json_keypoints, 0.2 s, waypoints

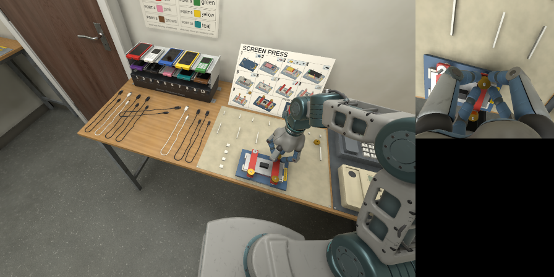R 440 -60 57, 0 0 -100, -64 -77 0, 28, tips 0 -23 157, 22 0 157, 0 24 157, -25 0 157. Base. Camera 13 173 691, 59 8 -80, 13 -99 0
{"arm": {"points": [439.1, -60.4, 177.4, 454.8, -42.0, 57.5, 424.2, -78.6, 57.3], "thumb": [0.0, -22.7, 156.9], "index": [22.3, 0.0, 157.2], "middle": [0.0, 24.1, 156.5], "ring": [-24.5, 0.0, 156.6]}, "base": [0.0, 0.0, 0.000]}

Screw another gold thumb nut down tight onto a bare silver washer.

{"arm": {"points": [439.5, -60.0, 177.0, 457.9, -38.4, 57.1, 421.8, -81.5, 57.0], "thumb": [0.0, -27.9, 157.0], "index": [27.4, 0.0, 157.5], "middle": [0.0, 27.6, 156.6], "ring": [-27.5, 0.0, 156.7]}, "base": [0.4, 0.0, 0.001]}
